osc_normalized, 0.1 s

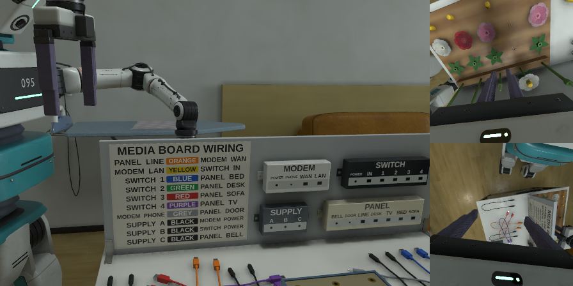R 341 -150 452, 0 0 -100, 0 100 0, 128. L 481 229 130, 3 -15 -99, 99 16 1, 26. Base. Camera 692 -777 538, -12 97 -23, 99 13 2

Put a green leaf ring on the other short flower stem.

[0.000, 0.000, 0.000, 0.000, 0.000, 0.000, -1.00, -0.029, 0.008, -0.095, 0.005, 0.004, -0.044, 0.59, 0.000, 0.000, 0.000]
